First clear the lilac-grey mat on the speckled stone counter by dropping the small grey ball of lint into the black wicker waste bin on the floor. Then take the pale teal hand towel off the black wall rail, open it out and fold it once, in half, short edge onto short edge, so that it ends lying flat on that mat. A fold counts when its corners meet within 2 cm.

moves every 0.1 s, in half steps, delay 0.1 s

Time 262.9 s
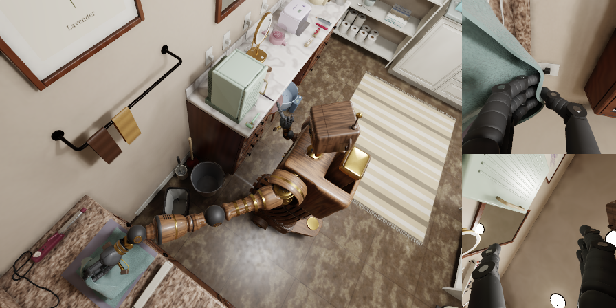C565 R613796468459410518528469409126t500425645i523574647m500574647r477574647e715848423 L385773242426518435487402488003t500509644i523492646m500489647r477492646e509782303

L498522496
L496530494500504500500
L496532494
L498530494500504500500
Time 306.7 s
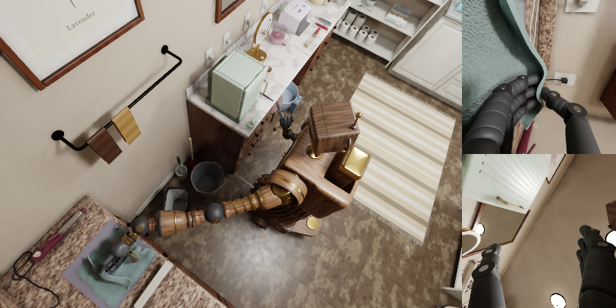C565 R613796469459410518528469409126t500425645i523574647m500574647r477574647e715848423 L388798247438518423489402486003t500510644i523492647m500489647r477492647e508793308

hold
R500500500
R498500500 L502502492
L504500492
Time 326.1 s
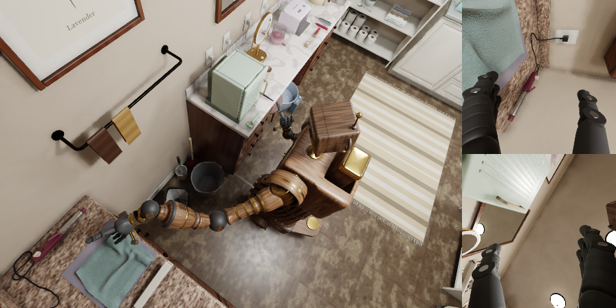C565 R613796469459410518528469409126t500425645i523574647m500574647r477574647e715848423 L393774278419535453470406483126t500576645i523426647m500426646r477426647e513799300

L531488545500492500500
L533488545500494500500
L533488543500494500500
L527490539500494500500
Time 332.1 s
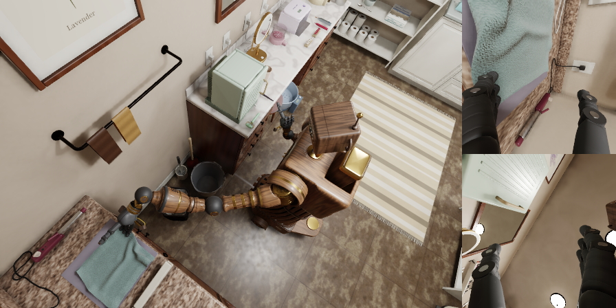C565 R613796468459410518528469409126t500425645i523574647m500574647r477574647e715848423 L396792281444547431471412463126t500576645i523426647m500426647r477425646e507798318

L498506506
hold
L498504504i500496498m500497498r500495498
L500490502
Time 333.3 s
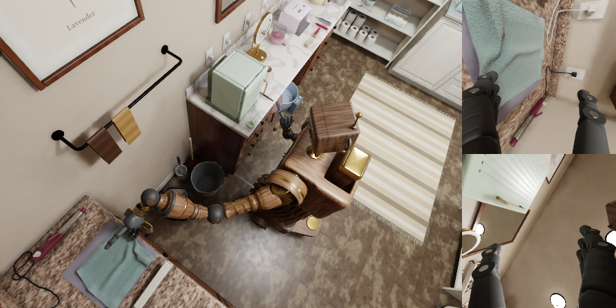C565 R613796468459410518528469409126t500425645i523574647m500574647r477574647e715848423 L408783275446547430472412463126t500576645i523426646m500425646r477426647e510801309

L549498469500498500500
L547502469
L545504471500498498500
L543506471500496498500
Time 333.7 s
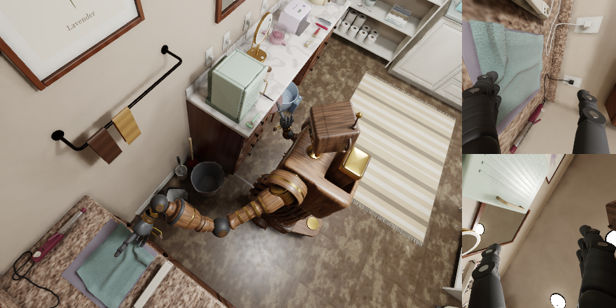C565 R613796468459410518528469409126t500425645i523574647m500574647r477574647e715848423 L418783268447547429472412462126t500576645i523426646m500426646r477426647e517803293

L539510469500496498500
R500500500 L527514466
L513516468
L498512474
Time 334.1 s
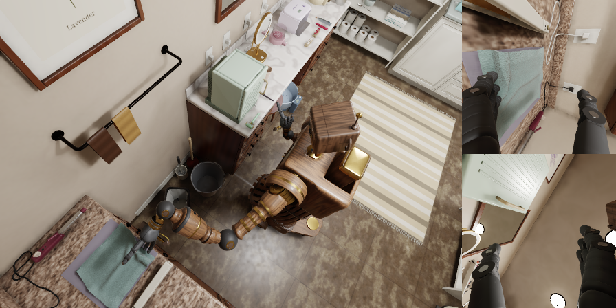C565 R613796468459410518528469409126t500425645i523574647m500574647r477574647e715848423 L425785262449547428472412462126t500576645i523426646m500426647r477426647e525799278

L490508478
L486508480
L486510478
L486510480
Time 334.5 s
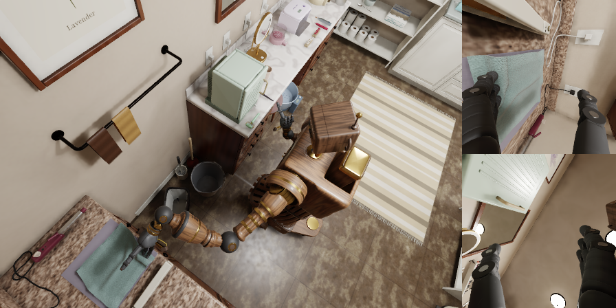C565 R613796468459410518528469409126t500425645i523574647m500574647r477574647e715848423 L423787257449547428472412462126t500576645i523426646m500426647r477426647e527796275

L488510482
L488510484
L490510486
L498508488
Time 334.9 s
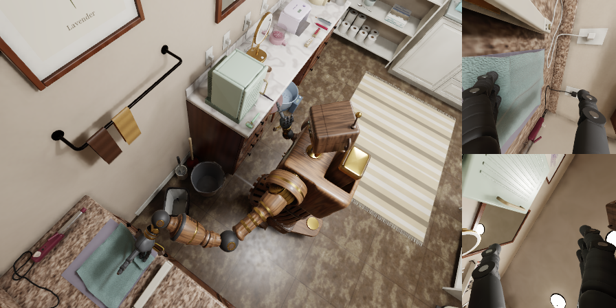C565 R613796469459410518528469409126t500425645i523574647m500574647r477574647e715848423 L421790253449547428472412462126t500576645i523426646m500426647r477426647e527797276

L498510494
L496510502
L496510504
L496506502
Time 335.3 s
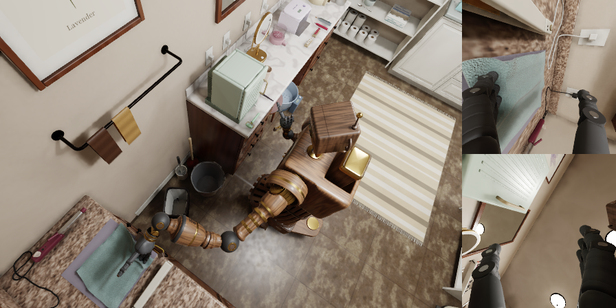C565 R613796469459410518528469409126t500425645i523574647m500574647r477574647e715848423 L420792252449547428472412462126t500576645i523426647m500426647r477427647e527797276

hold
hold
Lr500498500
L502504498r500498499
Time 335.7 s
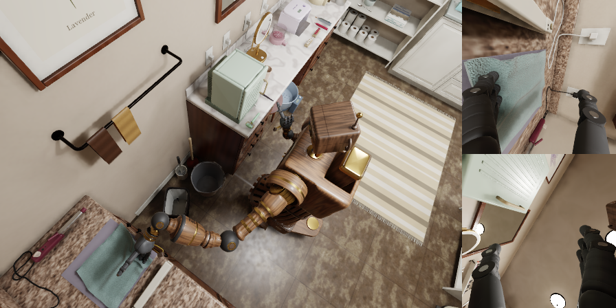C565 R613796469459410518528469409126t500425645i523574647m500574647r477574647e715848423 L420792252449547428472412462126t500576645i523427647m500427647r477427647e527798276

hold
L504504504i500498499r500497499
L506504510m500498499
L508504512r500496499
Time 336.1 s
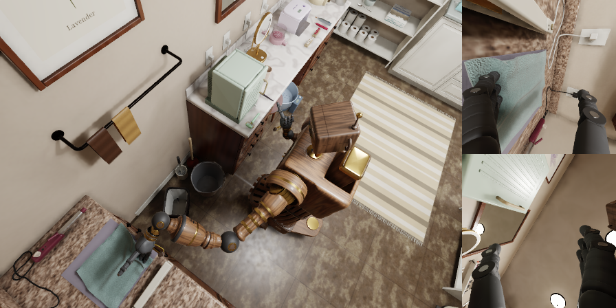C565 R613796468459410518528469409126t500425645i523574647m500574647r477574647e715848423 L421792253449547428472412462126t500576645i523428647m500428647r477428647e527797275

L510502514i500496499m500497499r500496498
L512502516m500496499r500495498
L510502514i500495499
L510502514i500495498m500496498r500495498
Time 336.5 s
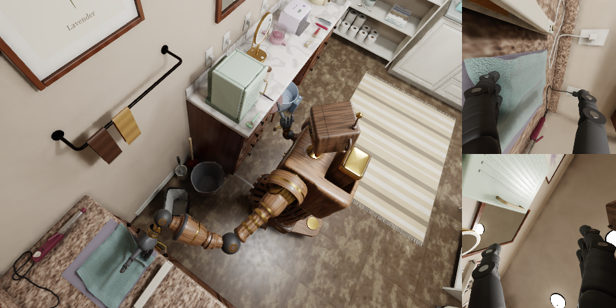C565 R613796468459410518528469409126t500425645i523574647m500574647r477574647e715848423 L423792255449547428473412462126t500576645i523428648m500427647r477427647e528797274

L510504516
L512502516
L512502516i500494497r500495497
L510504514m500496498
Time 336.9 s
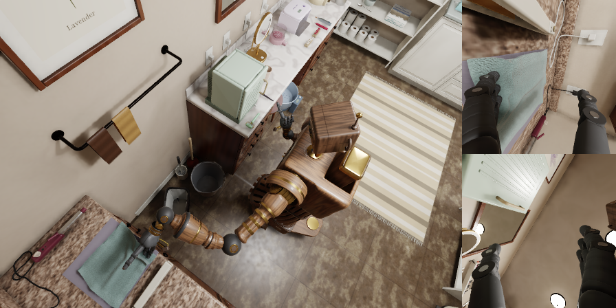C565 R613796468459410518528469409126t500425645i523574647m500574647r477574647e715848423 L425792258449546428473411462126t500576645i523427647m500427647r477427647e529796272

L510504514r500495497
L508502510i500494497m500495498r500494498
Li500493497
L502502502r500494498
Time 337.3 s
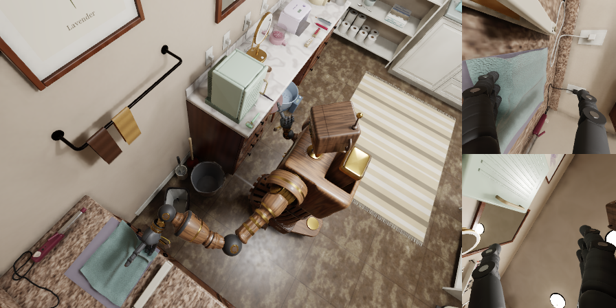C565 R614796468460410518528469409126t500425645i523574647m500574647r477574647e715848423 L426792260449546428473411462126t500576645i523427647m500426646r477426646e530795272

L502502500
hold
hold
L502486502
L500468504500502500500m500497499r500496498
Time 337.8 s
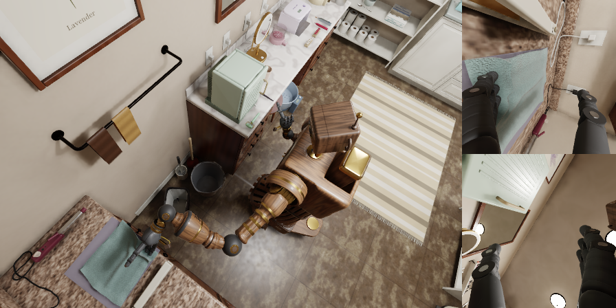C565 R613796468459410518528469409126t500425645i523574647m500574647r477574647e715848423 L426792260449547428473412462126t500576645i523426646m500425646r477425646e530795272

L494454516498506502500m500499500r500498499
L489450530498508504500i500503501m500502501r500503501
L485454540496510504500i500504502m500503501r500504502
L483460546496510504500i500504502
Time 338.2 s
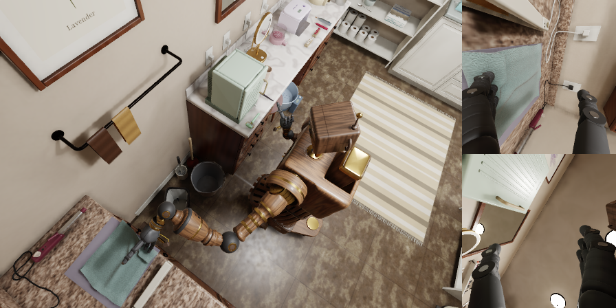C565 R613796468459410518528469409126t500425645i523574647m500574647r477574647e715848423 L425783263446546430473411463126t500576645i523422645m500423646r477422645e526797276

L481466550496510504500
L477470552494510504500
L473478552494512504500
L471486553496512504500
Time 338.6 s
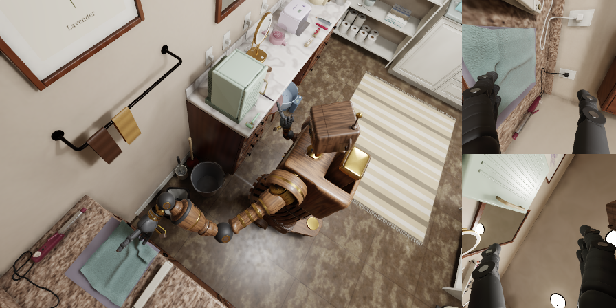C565 R613796468459410518528469409126t500425645i523574647m500574647r477574647e715848423 L420776274439542433472409468126t500576645i523426647m500426646r477426647e520802288

L471490551496512504500
L473488549496514504500
L469490553496514506500
L467492557496514506500
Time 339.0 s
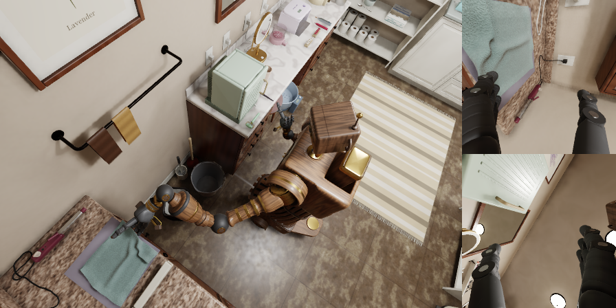C565 R613796468459410518528469409126t500425645i523574647m500574647r477574647e715848423 L414773285432539438472408474126t500576645i523426647m500426646r477426647e515805299

L469492551496512504500
L477492538496508502500
L490494520498504502500
hold
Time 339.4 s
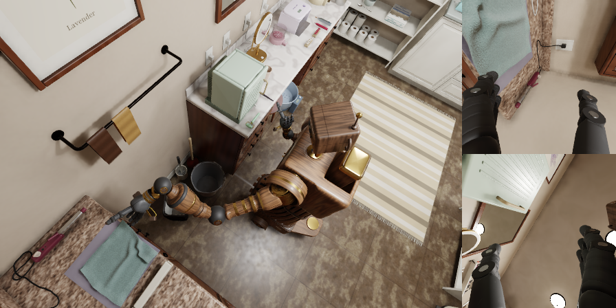C565 R613796469459410518528469409126t500425645i523574647m500574647r477574647e715848423 L407771296426535443472406479126t500576645i523426647m500426646r477426647e512807309

hold
L502500496
L504502494
L514508488502496498500
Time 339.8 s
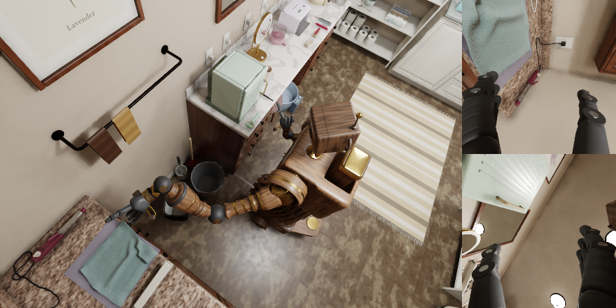C565 R613796468459410518528469409126t500425645i523574647m500574647r477574647e715848423 L407771297425534443472406479126t500576645i523426647m500426646r477426647e512807309

L524514480504490496500
L535520471506484494500
L541526467506482494500
L545526463506482494500
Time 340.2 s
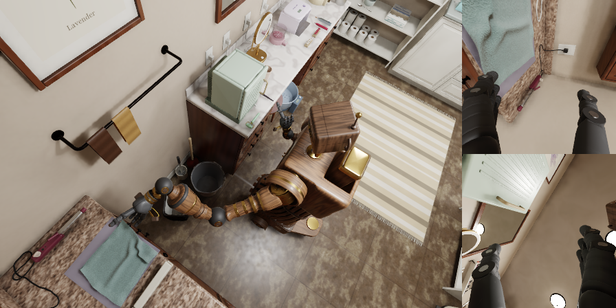C565 R613796469459410518528469409126t500425645i523574647m500574647r477574647e715848423 L411774293430538439472407475126t500576645i523426647m500426646r477426647e513808305

L543528463508484492500
L541528461508484492500
L543528459508484494500
L541528459508484494500
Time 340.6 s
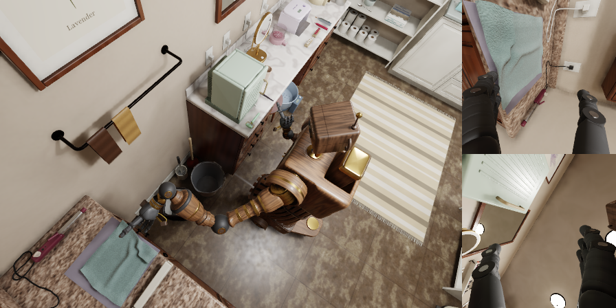C565 R613796468459410518528469409126t500425645i523574647m500574647r477574647e715848422 L421781285440544433471410467126t500576645i523426647m500426646r477426647e517808296

L539528459506484492500
L537528461506486492500
L535528461506486494500
L523528468506490496500
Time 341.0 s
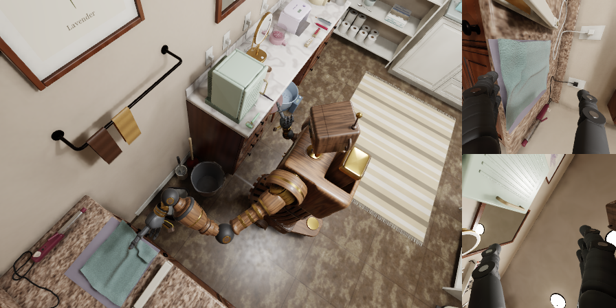C565 R613796468459410518528469409126t500425645i523574647m500574647r477574647e715848423 L430787276450550429471413459126t500576645i523426647m500426646r477426647e523804284

L508530478
L500522486
L496512490502498498500
L494504490
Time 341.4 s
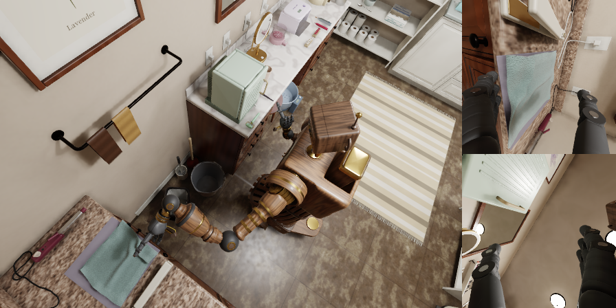C565 R613796469459410518528469409126t500425645i523574647m500574647r477574647e715848423 L433793271454552428472415456126t500576645i523426647m500426646r477426647e528800276

L488500494500502500500
L484500496
L482500500500502500500
L484498498500502500500
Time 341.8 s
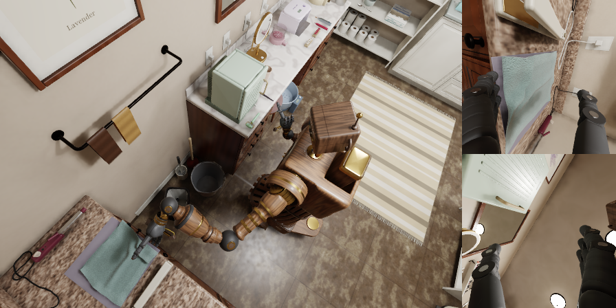C565 R613796468459410518528469409126t500425645i523574647m500574647r477574647e715848423 L431794268455553429471415455126t500576645i523426647m500426646r477426647e527801277

L486498496
L488500494500502500500
L486500492
L486498492500502500500
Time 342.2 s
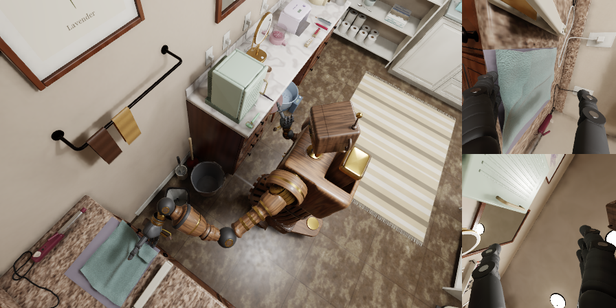C565 R613796468459410518528469409126t500425645i523574647m500574647r477574647e715848423 L427794268454554429470416456126t500576645i523426647m500426646r477426647e525803281

L488500492
L494500494500502502500
hold
L500498500
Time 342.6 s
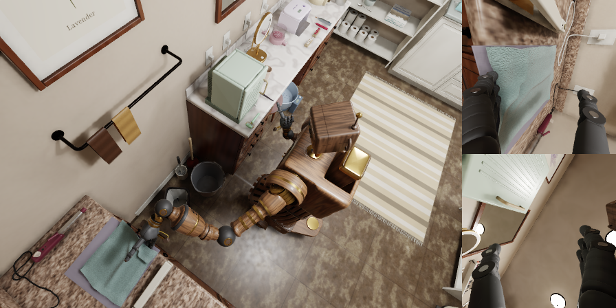C565 R613796468459410518528469409126t500425645i523574647m500574647r477574647e715848423 L425794266453553430470415456126t500576645i523426647m500426646r477426647e524803282

hold
hold
L508500504500498500500
L516498506
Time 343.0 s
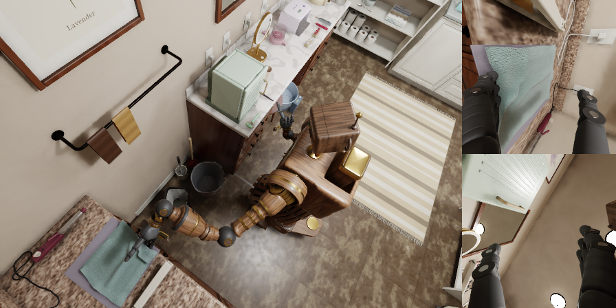C565 R613796468459410518528469409126t500425645i523574647m500574647r477574647e715848423 L425794266452553430470415456126t500576645i523426647m500426646r477426647e524803282

L522498508500498500500
R502498498 L528498510500496500500
L528502512500496500500
L524504508500496500500
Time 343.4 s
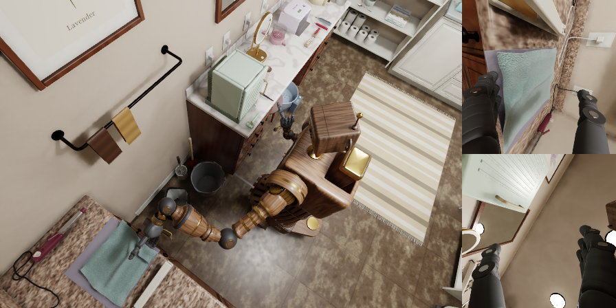C565 R614796468460410518528469409126t500425645i523574647m500574647r477574647e716848422 L429794269453553429471415456126t500576645i523426647m500426646r477426647e526802279

L516506502
R500500500
L496502498
L488502496500502498500
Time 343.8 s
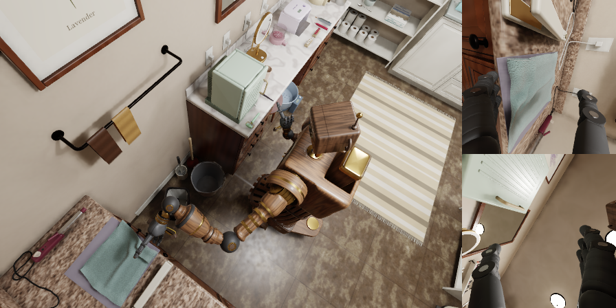C565 R613796468459410518528469409126t500425645i523574647m500574647r477574647e715848423 L432794270455553428472415455126t500576645i523426647m500426646r477426647e528800275

L486502494
L486500496500502500500
L486498496
L484498494500502500500
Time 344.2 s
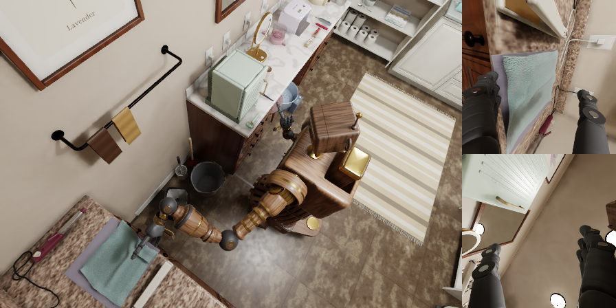C565 R613796468459410518528469409126t500425645i523574647m500574647r477574647e715848423 L430795268454553429471415455126t500576645i523426647m500426646r477426647e526801278

L484500494
L484502494500502502500i500501500
L486502492
L486502490m500501501
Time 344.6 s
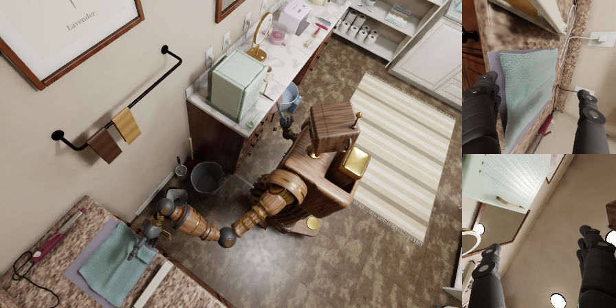C565 R613796468459410518528469409126t500425645i523574647m500574647r477574647e715848423 L427795267454554430470416455126t500576645i523425646m500425646r477426647e525803281

L488502498498502502500
Lr500501500
Li500501501
L498502500
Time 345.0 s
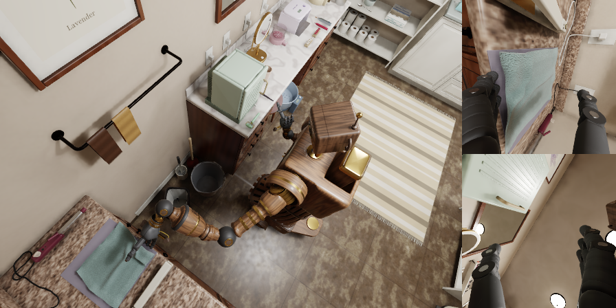C565 R613796469459410518528469409126t500425645i523574647m500574647r477574647e715848423 L425795266453553430470415456126t500576645i523426646m500426647r477426647e524803282

L498502500500500500500
L498502498r500499500
hold
L498500496
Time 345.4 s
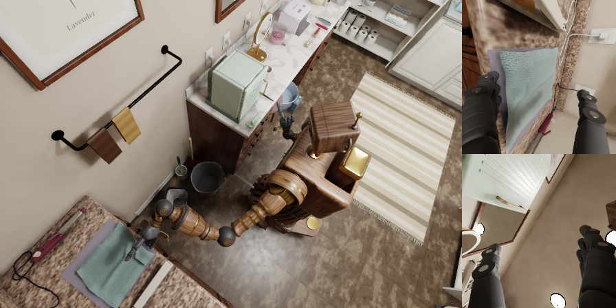C565 R613796468459410518528469409126t500425645i523574647m500574647r477574647e715848423 L425795267453554430469416456126t500576645i523427647m500427647r477426647e524803282

L494500494m500500499
L490500494
L488500494i500501500
L490500494
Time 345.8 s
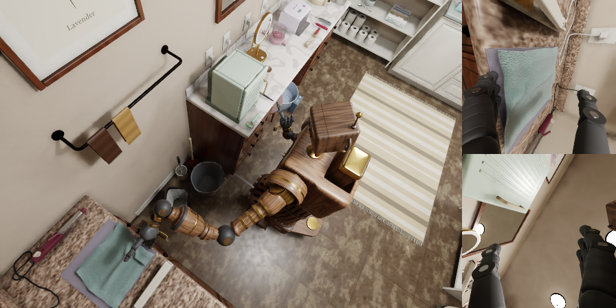C565 R613796469459410518528469409126t500425645i523574647m500574647r477574647e715848423 L423794266453554430469416456126t500576645i523426647m500427646r477426647e523803283

L492492494500500502500
L496484494502500500500m500500501
L500472488510500494500
L502464480516500490500
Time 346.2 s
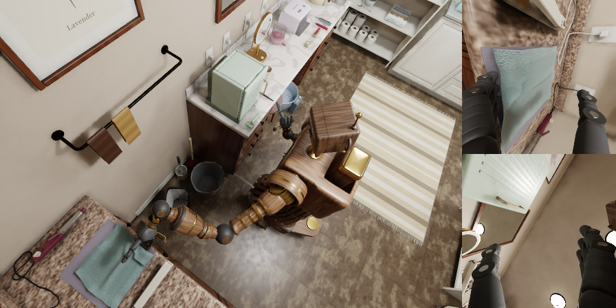C565 R613796468459410518528469409126t500425645i523574647m500574647r477574647e715849422 L422792265453556431468417454126t500576645i523426647m500426646r477426647e522803285

L496464472520500486500
L491472462522498486500
L485482452520498486500
L483492446518498488500
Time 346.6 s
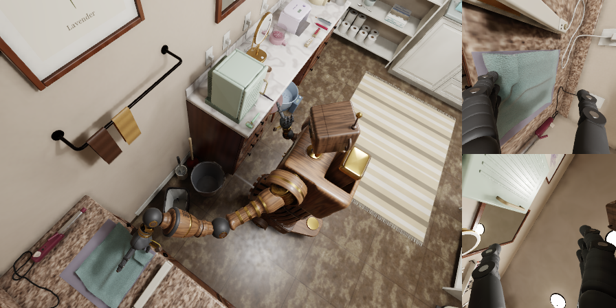C565 R613796469459410518528469409126t500425645i523574647m500574647r477574647e715848423 L421786258460570441461429441126t500576645i523426647m500426647r477426647e516795291

L485500448514500490500
L485508458510500492500
L486508478506500496500
L492502496
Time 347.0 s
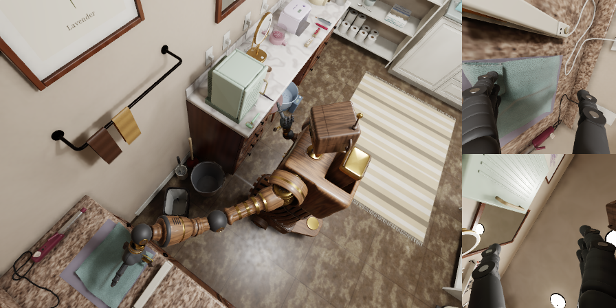C565 R613796468459410518528469409126t500425645i523574647m500574647r477574647e715848423 L418787247466579449456439434126t500576645i523426647m500426647r477426647e511782297

hold
L500500500
L500500500
hold
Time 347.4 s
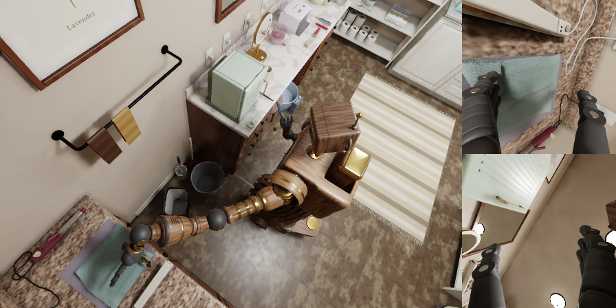C565 R613796468459410518528469409126t500425645i523574647m500574647r477574647e715848423 L417787248466579449456439434126t500576645i523426647m500426647r477426647e510781298

L502500498
L504500494
hold
hold
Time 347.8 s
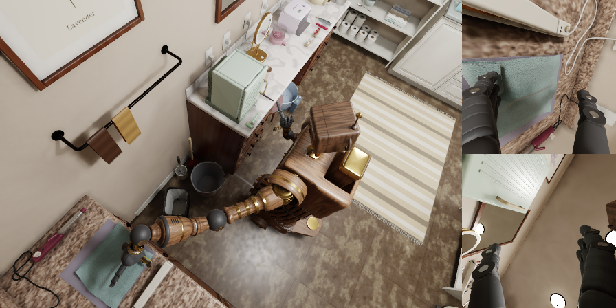C565 R613796468459410518528469409126t500425645i523574647m500574647r477574647e715848423 L418787247466579449456439434126t500576645i523426647m500426647r477426647e510781298

L500498500
hold
L500504498
L498510494
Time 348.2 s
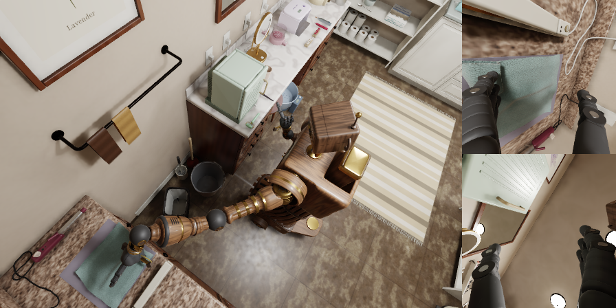C565 R613796469459410518528469409126t500425645i523574647m500574647r477574647e715848423 L417787248466579449456439434126t500576645i523426647m500426647r477426647e510781298

L496516492
L498518496
L502518500
L504516502
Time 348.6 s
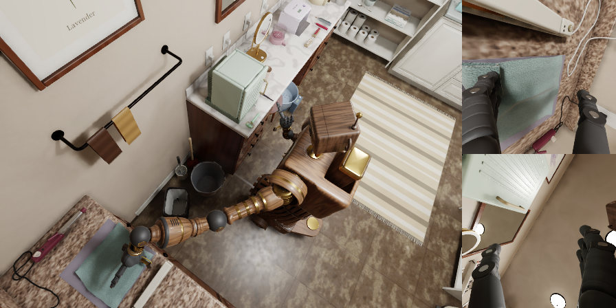C565 R613796468459410518528469409126t500425645i523574647m500574647r477574647e715849422 L417791246466579449456439434126t500576645i523426647m500426647r477426647e511782297

L506516504
L506516508
L506516508
L504512510
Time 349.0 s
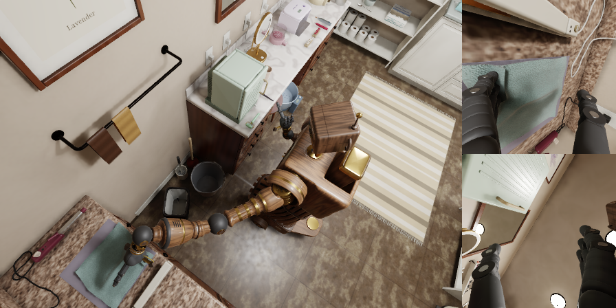C565 R613796468459410518528469409126t500425645i523574647m500574647r477574647e715848423 L418795248466579449456439434126t500576645i523426647m500426647r477426647e512787295

L506508510
L506506510i500499500
L506504508m500499499
L508502512
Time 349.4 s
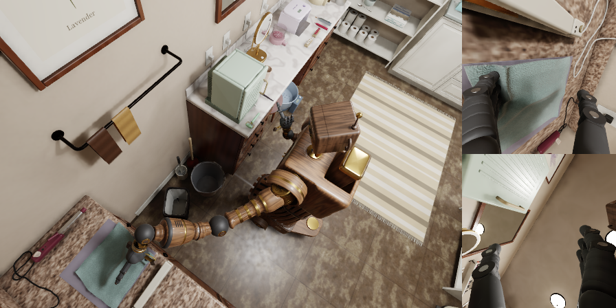C565 R613796468459410518528469409126t500425645i523574647m500574647r477574647e715848423 L419796249466579449457438434126t500576645i523428647m500428648r477427647e514790293

L508502510m500497498
L504502506i500496498m500496498r500498499
Li500495498m500495498
Lm500495498
